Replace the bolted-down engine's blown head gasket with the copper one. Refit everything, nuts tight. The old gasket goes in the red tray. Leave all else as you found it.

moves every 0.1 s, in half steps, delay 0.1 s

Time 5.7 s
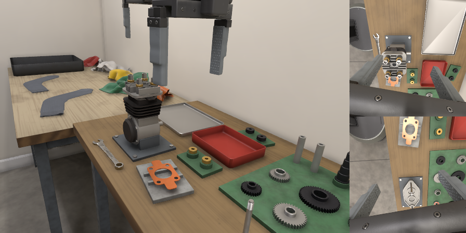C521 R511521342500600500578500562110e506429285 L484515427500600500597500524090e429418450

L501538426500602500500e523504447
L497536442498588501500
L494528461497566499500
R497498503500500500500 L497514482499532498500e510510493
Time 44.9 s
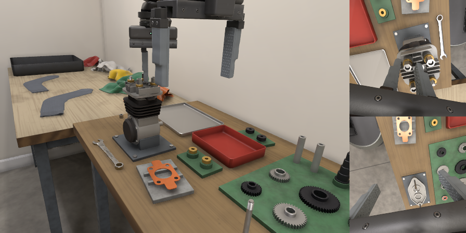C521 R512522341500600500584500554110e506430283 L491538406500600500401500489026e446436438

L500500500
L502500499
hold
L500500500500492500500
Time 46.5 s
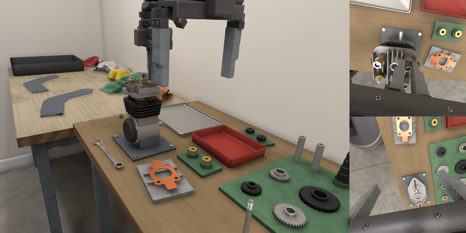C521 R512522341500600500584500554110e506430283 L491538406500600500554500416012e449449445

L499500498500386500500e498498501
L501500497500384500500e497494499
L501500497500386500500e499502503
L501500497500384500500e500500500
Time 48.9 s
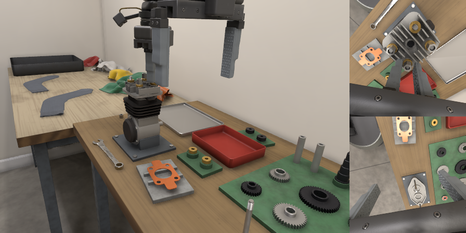C521 R512522341500600500584500554110e506430283 L491538406500600500548500588021e448446445

L501500502500620500500e493470483
L498500501500620500500
L498498501500620500500
L500498500500620500500e493472477
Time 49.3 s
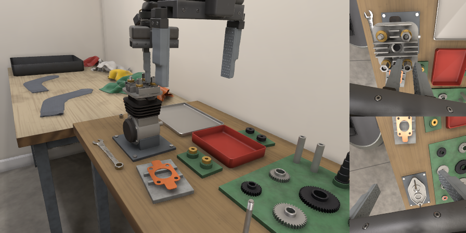C521 R512522341500600500584500554110e506430283 L491538406500600500598500520021e447441441

L502500499500618500500e495480483
L500500500500618500500e498490490
L500500500500620500500e500498500
L498500501500620500500e500500500
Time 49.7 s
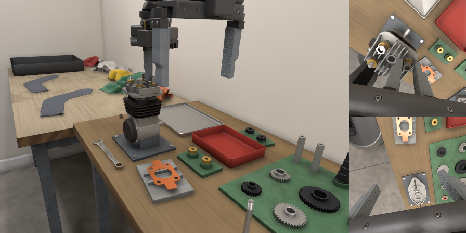C521 R512522341500600500584500554110e506430283 L492538406500600500578500438021e446437438

L498500501500618500500e499498498
L500498500500618500500e500500500
L500498500500618500500e500502504
L500500500500618500500
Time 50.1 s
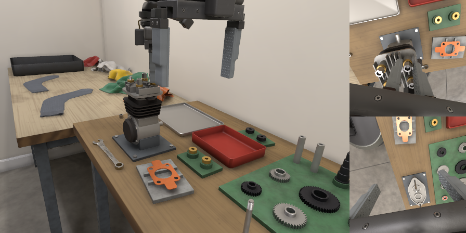C521 R512522341500600500584500554110e506430283 L491538406500600500502500400021e446437438

L500500500500620500500e498498501
L500500500500618500500e502504504
L498500501500620500500e501502502
L501500502500620500500e499500503
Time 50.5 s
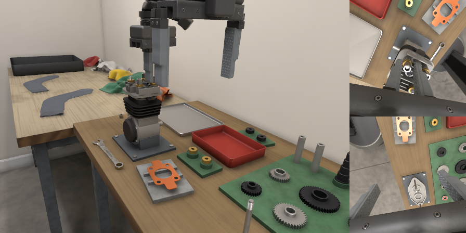C521 R512522341500600500584500554110e506430283 L491538406500600500425500434021e446437438

L500500500500620500500e499498498
L500500500500618500500e499498498
L498500501500608500500e502504504
L500500500500570500500
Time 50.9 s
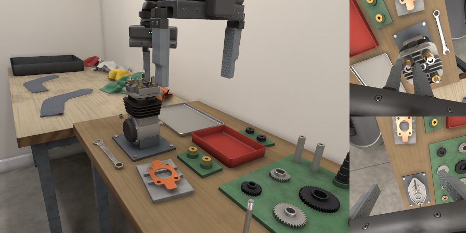C521 R512522341500600500584500554110e506430283 L492538406500600500401500515021e446436438

L500500500500526500500
hold
hold
L500500500500500500479
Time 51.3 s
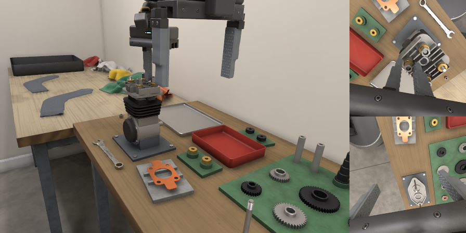C521 R512522341500600500584500554110e506430283 L491538406500600500411500545021e446437438

hold
hold
hold
L502498499500492500500
L502498499500450500500
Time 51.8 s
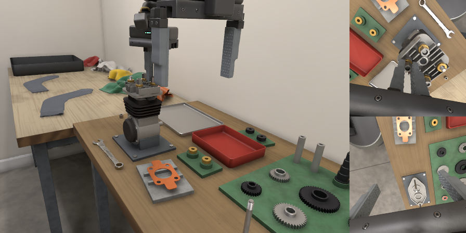C521 R512522341500600500584500554110e506430283 L491538406500600500411500545012e446437438

L502498499500406500500
L502498499500386500500
L500498500499380498500
L500498500499378498500
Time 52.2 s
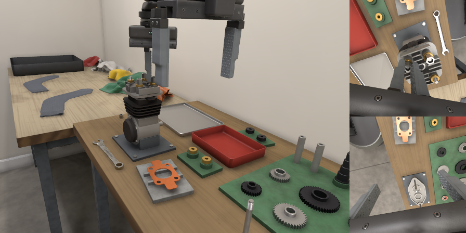C521 R512522341500600500584500554110e506430283 L491538406500600500400500492012e447440441

L500498500500380500500
L502498499500382500500
L502498499500380500500
L502498499499382498500e503514507
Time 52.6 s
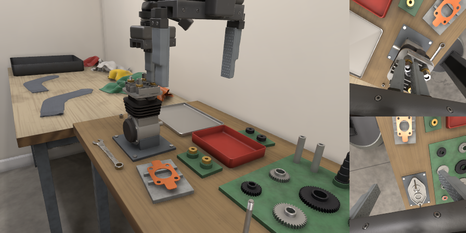C521 R512522341500600500584500554110e506430283 L491538406500600500443500418012e448447444

L500498500499382498500e500504504
L500498500500382500500e498498501
L500498500500382500500e501504502
L499498498500382500500e500498500
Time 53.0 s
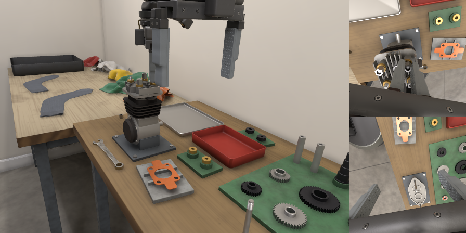C521 R512522341500600500584500554110e506430283 L491538406500600500527500404012e449449446

L501498497500382500500e499496498
L501498497500382500500e499498498
L501498497500380500500e499496498
L502498499500380500500e500500500
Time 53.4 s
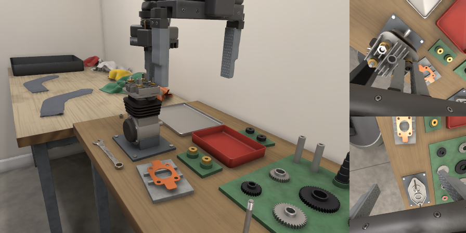C521 R512522341500600500584500554110e506430283 L491538406500600500591500458012e449449446

L502498499500380500500e500500500
L502498499500380500500e500500500
L502498499500380500500e501498497
L502498499500380500500e500500500
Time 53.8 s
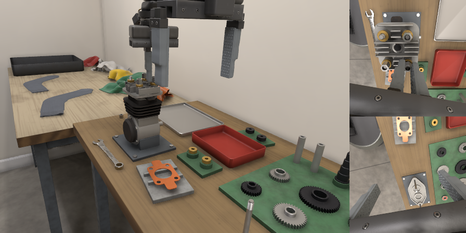C521 R512522341500600500584500554110e506430283 L491538406500600500590500543012e448449446

L502498499500382500500e501498497
L502498499500382500500
L502498499500390500500e503514503
L502498499500430500500
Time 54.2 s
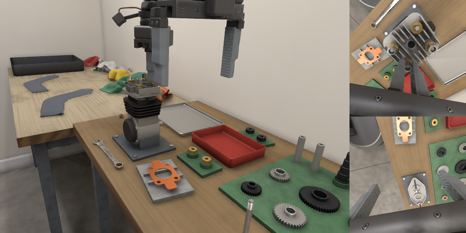C521 R512522341500600500584500554110e506430283 L491538406500600500525500597012e449450446

L502500499500474500500
hold
L502500499500500500500
L502500499500500500510
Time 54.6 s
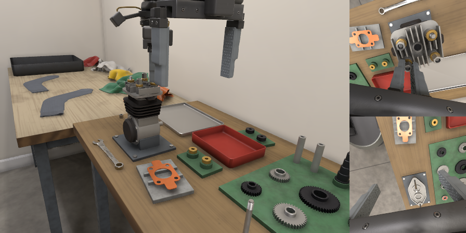C521 R512522341500600500584500554110e506430283 L491538406500600500494500600012e449451447

L502500499500500500509
hold
L500500500500502500500
L498500501500510500500
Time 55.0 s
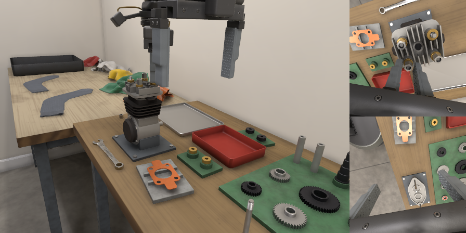C521 R512522341500600500584500554110e506430283 L492538406500600500493500600021e449451447

L498498501500548500500
L498498501500592500500
L499500498500614500500e493472490
L499500498500618500500
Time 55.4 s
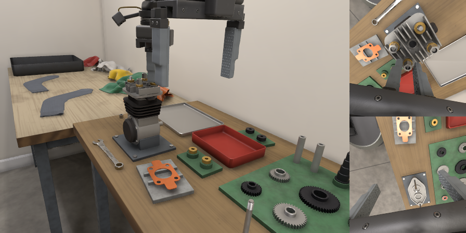C521 R512522341500600500584500554110e506430283 L491538406500600500537500593021e449449446

L500500500500620500500
L500500500500620500500e494472485
L498500501500618500500
L498498501500620500500
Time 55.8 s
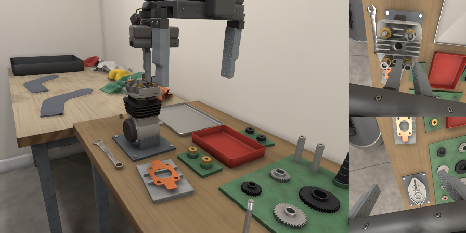C521 R512522341500600500584500554110e506430283 L492538406500600500595500530021e448443443

L498500501500618500500e491470480
L500500500500618500500
L500498500500618500500e496484486
L500498500500620500500e498494496
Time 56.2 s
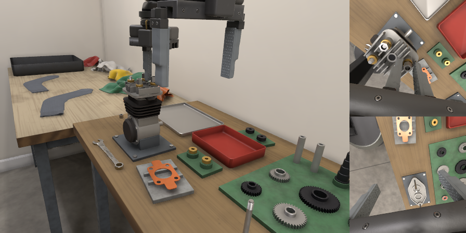C521 R512522341500600500584500554110e506430283 L491538406500600500585501447021e446437438

L501500502500620500500e498498501
L501500502500618500500e499502503
L500500500500618500500e500502504
L499500498500618500500
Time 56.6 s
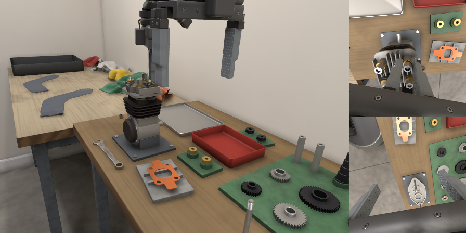C521 R512522341500600500584500554110e506430283 L492538406500600500513500401021e446437438

L500500500500618500500e500498500
L498500501500618500500e500502504
L498500501498620501500e499500503
L501500502500620500500e501502502
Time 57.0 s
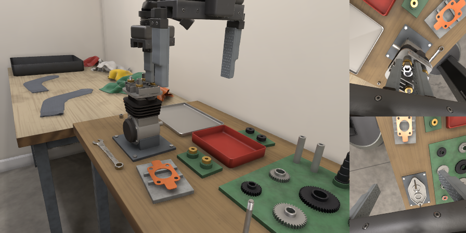C521 R512522341500600500584500554110e506430283 L491538406500600500433500425021e446437438

L500498500500620500500
L499500498500620500500e499498498
L499500498500618500500e502506504
L500500500500610500500
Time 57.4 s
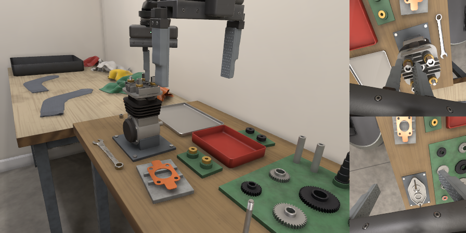C521 R512522341500600500584500554110e506430283 L491538406500600500400500504021e446436437

L501500502500570500500
hold
hold
L498498501500500500500
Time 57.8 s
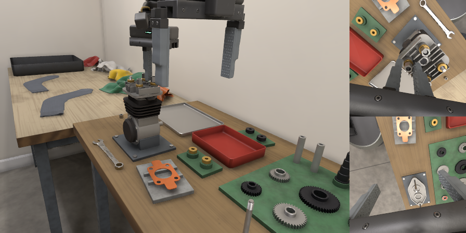C521 R512522341500600500584500554110e506430283 L492538406500600500410500545021e446435437

hold
L500500500500500500479
L500500500
hold
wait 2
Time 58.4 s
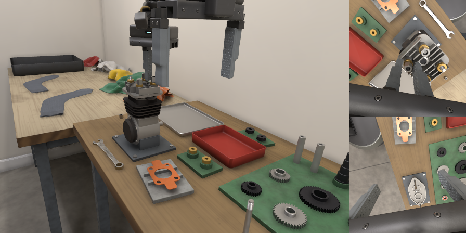C521 R512522341500600500584500554110e506430283 L491538406500600500411500545021e445435437

hold
hold
hold
L502500499500492500500
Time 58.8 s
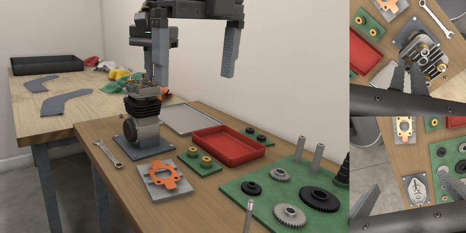C521 R512522341500600500584500554110e506430283 L491538406500600500411500545012e445435437

L502500499500452500500
L502500499500408500500
L502500499500384500500
L500500500500380500500
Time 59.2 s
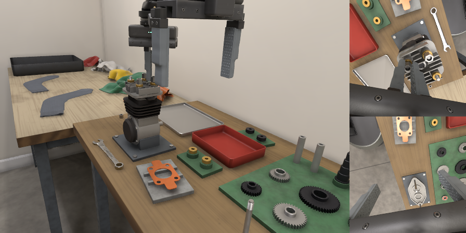C521 R512522341500600500584500554110e506430283 L491538406500600500400500502012e446437439

L500500500499380498500
L500500500500382500500
L500500500500382500500
L500500500500382500500
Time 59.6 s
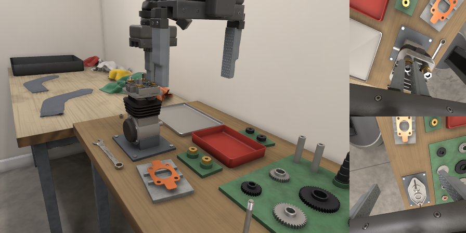C521 R512522341500600500584500554110e506430283 L491538406500600500434500424012e448443443

L500500500500382500500
L500500500500382500500e502510506
L499500498500380500500e501504502
L499500498502382499500e499498498
